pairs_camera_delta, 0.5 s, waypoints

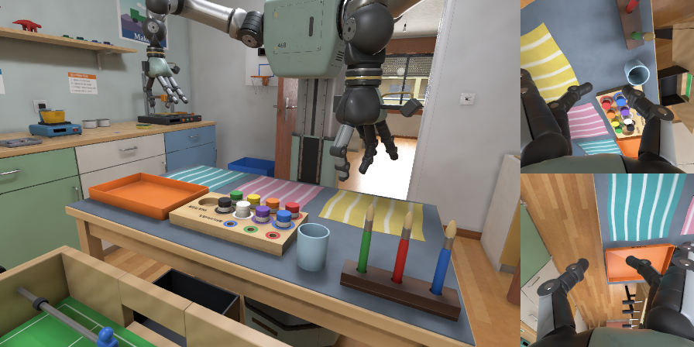R -355 -251 969, -2 96 28, 88 15 -44, 56, tips 0 -38 145, 23 99 132, 0 36 147, -23 99 132. L 177 -10 516, 2 95 31, -78 21 -59, 44, tips 0 32 145, 23 -103 129, 0 -30 147, -23 -103 129. Base. Camera 318, 2 -96 -29

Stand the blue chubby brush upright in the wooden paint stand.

R: position x=+0 y=+0 z=+0 grip=+1 thumb thumb_x=+0 thumb_y=-1 thumb_z=+0 index index_x=+0 index_y=+4 index_z=-4 middle middle_x=+0 middle_y=+0 middle_z=+0 ring ring_x=+0 ring_y=+4 ring_z=-4 | L: position x=+132 y=+30 z=-88 rotation rx=-0.1 ry=+0.1 rz=-0.1 grip=+1 thumb thumb_x=+0 thumb_y=+0 thumb_z=+0 index index_x=+0 index_y=+0 index_z=+0 middle middle_x=+0 middle_y=+0 middle_z=+0 ring ring_x=+0 ring_y=+0 ring_z=+0 | base forward=+0 left=+0 turn_left=+0.0
